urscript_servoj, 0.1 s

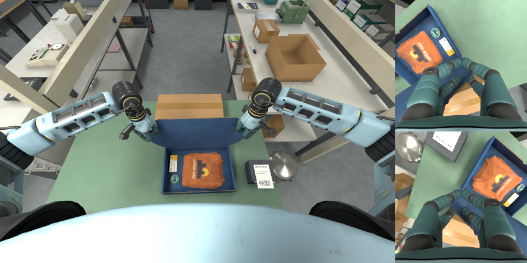R joints 61 53 -78 111 -108 87 114, 419 -203 270, -5 0 -100, -53 85 2, 0, tips 18 -6 130, 19 7 130, -19 7 131, -19 -14 134. L joints 52 54 -68 114 -111 91 117, 405 203 269, -5 0 -100, 48 87 -2, 0, tips 19 8 130, 19 -5 130, -19 -6 131, -19 16 134. Torso joints 920. Base. Head 0 60. Camera 121 0 803, 50 0 -87, 0 -100 0
servoj([1.0699, 0.9277, -1.3579, 1.9301, -1.8783, 1.5241, 1.9937]) # right
rq_move(255) # right
set_thumb([0.018, -0.006, 0.130]) # right
set_index([0.019, 0.007, 0.130]) # right
set_middle([-0.019, 0.007, 0.131]) # right
set_ring([-0.019, -0.014, 0.134]) # right
servoj([0.9103, 0.9365, -1.1937, 1.9892, -1.9440, 1.5894, 2.0460]) # left
rq_move(255) # left
set_thumb([0.019, 0.008, 0.130]) # left
set_index([0.019, -0.005, 0.130]) # left
set_middle([-0.019, -0.006, 0.131]) # left
set_ring([-0.019, 0.016, 0.134]) # left
set_torso([0.920])
set_base([0.000, 0.000, 0.0000])
set_head([0.0000, 1.0497])

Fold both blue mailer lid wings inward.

servoj([1.0592, 0.9110, -1.3505, 1.9461, -1.8849, 1.5319, 2.1353]) # right
set_thumb([0.018, -0.005, 0.129]) # right
set_index([0.019, 0.004, 0.129]) # right
set_middle([-0.019, 0.004, 0.129]) # right
set_ring([-0.019, 0.000, 0.129]) # right
servoj([0.9004, 0.9151, -1.1873, 2.0011, -1.9527, 1.6000, 2.1852]) # left
set_thumb([0.019, 0.005, 0.129]) # left
set_index([0.019, -0.002, 0.128]) # left
set_middle([-0.019, -0.002, 0.129]) # left
set_ring([-0.019, 0.002, 0.129]) # left
set_base([0.000, 0.000, 0.0001])
set_head([-0.0019, 1.0488])
